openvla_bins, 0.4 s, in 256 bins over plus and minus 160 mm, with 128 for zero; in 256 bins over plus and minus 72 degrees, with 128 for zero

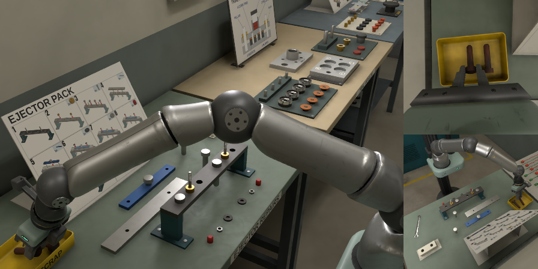R -365 250 1049, -40 67 62, 45 -45 77, 25. Camera 795, 1 -86 -50

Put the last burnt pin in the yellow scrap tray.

132 143 134 128 128 128 0
